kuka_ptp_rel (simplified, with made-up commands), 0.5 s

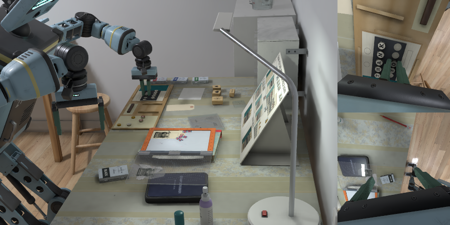R joints 141 66 -94 114 -76 102 -61, 438 -337 253, -2 -2 -100, -94 -35 2, 110. L joints 132 83 -122 103 87 -71 -70, 417 514 26, -1 1 -100, -100 -1 1, 16. Torso joints 371. Base. Camera 936 -1486 808, -19 90 -40, 98 17 -7

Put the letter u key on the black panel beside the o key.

R: GRIP(110.0)
L: PTP_REL {A1 0.19, A2 0.13, A3 0.20, A4 0.14, A5 0.04, A6 -0.35, A7 -0.01}
L: GRIP(28.6)
